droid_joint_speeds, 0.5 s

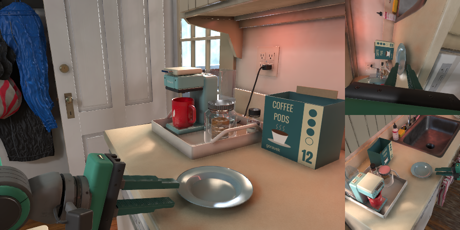R joints 22 55 -99 125 -128 32 -86, 311 539 44, -16 93 -32, 5 -32 -95, 28. Camera 700 381 318, -88 39 -27, 41 91 -3

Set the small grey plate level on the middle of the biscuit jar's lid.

[-0.12, -0.07, 0.03, -0.09, -0.08, 0.00, 0.01, 0.78]
